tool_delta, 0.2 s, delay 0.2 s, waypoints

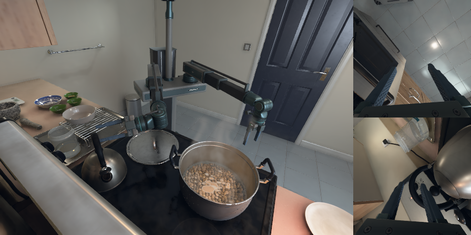R -281 393 496, -94 11 -32, 29 75 -59, 42. L 461 605 733, 0 100 0, 90 0 44, 80. Camera 1489, 2 53 85, 100 -4 0

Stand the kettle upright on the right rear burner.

R498498452502498500500 L500500500500500500500
